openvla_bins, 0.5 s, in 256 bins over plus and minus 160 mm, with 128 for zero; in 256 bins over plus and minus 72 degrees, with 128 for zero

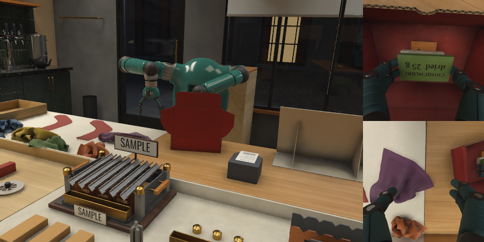R -161 -34 1540, -4 96 27, 94 13 -31, 110, tips 0 -64 146, 12 63 147, -12 63 147. L 79 87 1516, -4 96 26, 100 6 -8, 99, tips 0 61 146, 12 -55 146, -12 -55 146. Base. Camera 530, 4 -96 -26

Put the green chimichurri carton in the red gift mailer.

128 128 128 128 128 128 169 128 139 128 128 116 128 128 116 128 128 128 128 128 128 128 207 128 142 126 128 116 128 128 116 128 128 128 128
